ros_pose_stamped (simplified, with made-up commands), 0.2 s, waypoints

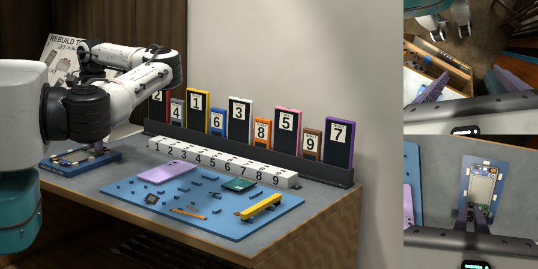R 561 -185 51, 0 0 -100, 64 77 0, 16. L 337 159 181, 0 0 -100, 0 100 0, 128. Camera -1168 -424 639, 95 -3 -31, -3 -100 1
right_pose: {position: {x: 0.5608, y: -0.1849, z: 0.0505}, orientation: {x: -0.341, y: -0.940, z: -0.001, w: 0.001}}
right_gripper: {position: 0.0156}
left_pose: {position: {x: 0.3373, y: 0.1587, z: 0.1806}, orientation: {x: 0.001, y: -1.000, z: 0.001, w: 0.000}}
left_gripper: {position: 0.1280}

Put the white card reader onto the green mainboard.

right_pose: {position: {x: 0.5614, y: -0.1858, z: 0.0435}, orientation: {x: -0.341, y: -0.940, z: -0.001, w: 0.001}}
right_gripper: {position: 0.0134}
left_pose: {position: {x: 0.3373, y: 0.1589, z: 0.1805}, orientation: {x: 0.001, y: -1.000, z: 0.001, w: 0.000}}
